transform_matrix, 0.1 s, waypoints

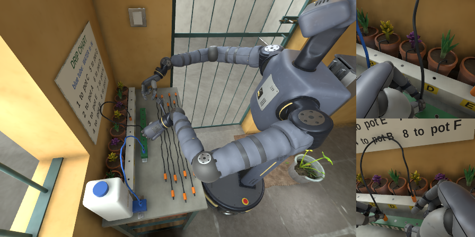R 662 -53 157, -19 73 -65, 97 25 0, 8, tips 15 30 124, 15 64 125, 6 43 74, -10 40 66, -21 39 60. L 657 107 63, 55 -32 -77, -50 -86 0, 0, tips 17 -39 124, 16 -54 126, 6 -45 63, -10 -42 56, -22 -41 51. Base. Camera 445 585 751, 5 -66 -75, -99 -14 6
right matrix: -0.164 0.968 -0.191 0.662 0.632 0.251 0.733 -0.053 0.757 -0.001 -0.653 0.157; gripper: 0.008; thumb: 0.015 0.030 0.124; index: 0.015 0.064 0.125; middle: 0.006 0.043 0.074; ring: -0.010 0.040 0.066; little: -0.021 0.039 0.060
left matrix: 0.665 -0.505 0.550 0.657 -0.390 -0.863 -0.321 0.107 0.637 -0.001 -0.771 0.063; gripper: 0.000; thumb: 0.017 -0.039 0.124; index: 0.016 -0.054 0.126; middle: 0.006 -0.045 0.063; ring: -0.010 -0.042 0.056; little: -0.022 -0.041 0.051
base: 0.000 0.000 0.000

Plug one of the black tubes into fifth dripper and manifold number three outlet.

right matrix: -0.156 0.971 -0.183 0.661 0.635 0.240 0.734 -0.053 0.757 -0.002 -0.654 0.157; gripper: 0.009; index: 0.016 0.064 0.125; middle: 0.006 0.044 0.074
left matrix: 0.662 -0.505 0.554 0.657 -0.390 -0.863 -0.320 0.107 0.640 -0.005 -0.768 0.061; thumb: 0.018 -0.060 0.115; index: 0.021 -0.030 0.115; middle: 0.006 -0.045 0.065; ring: -0.010 -0.042 0.057; little: -0.021 -0.041 0.051
